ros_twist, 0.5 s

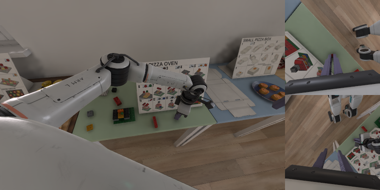R 400 -301 318, 0 0 -100, 46 89 0, 44. L 461 -75 20, 0 0 -100, -99 12 0, 8. Base. Head 20 50. Camera 142 26 534, 60 22 -77, 34 -94 0

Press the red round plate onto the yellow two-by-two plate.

right_twist: {linear: {x: 0.000, y: 0.000, z: 0.000}, angular: {x: 0.00, y: 0.00, z: 0.00}}
right_gripper: {position: 0.044}
left_twist: {linear: {x: -0.017, y: 0.041, z: 0.030}, angular: {x: 0.00, y: 0.00, z: 0.05}}
left_gripper: {position: 0.000}
cmd_vel: {linear: {x: 0.000, y: 0.000}, angular: {z: 0.000}}
head: {pan: 0.00, tilt: 0.00}
